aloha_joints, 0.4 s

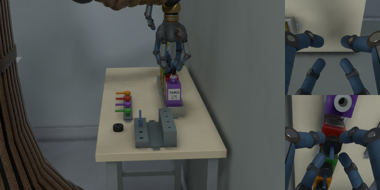R joints 25 32 -74 76 30 -86 -102, 637 -42 170, 1 0 -100, -83 55 -1, 44, tips 0 -32 179, 32 0 179, -1 32 179, -33 0 179. L joints 26 15 -10 90 3 -105 -61, 618 412 247, -1 0 -100, -70 71 0, 50, tips 0 35 178, 35 0 178, 0 -35 178, -35 1 178. Torso joints 712. Base. Camera 458 -1734 656, 3 94 -34, 100 -4 -1
[0.450, 0.256, -0.174, 1.576, 0.046, -1.831, -1.059, 0.25, 0.000, 0.035, 0.178, 0.035, 0.000, 0.178, 0.000, -0.035, 0.178, -0.035, 0.001, 0.178, 0.442, 0.559, -1.293, 1.326, 0.527, -1.500, -1.788, 0.22, 0.000, -0.032, 0.179, 0.032, 0.000, 0.179, -0.001, 0.032, 0.179, -0.033, 0.000, 0.179, 0.712, 0.000, 0.000, 0.000]

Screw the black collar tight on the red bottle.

[0.450, 0.256, -0.174, 1.577, 0.045, -1.831, -1.059, 0.26, 0.000, 0.035, 0.179, 0.036, 0.000, 0.178, 0.000, -0.035, 0.178, -0.035, 0.000, 0.178, 0.471, 0.657, -1.463, 1.304, 0.655, -1.419, -2.432, 0.23, 0.000, -0.031, 0.179, 0.032, 0.000, 0.178, -0.001, 0.032, 0.179, -0.032, 0.000, 0.178, 0.712, 0.000, 0.000, 0.000]
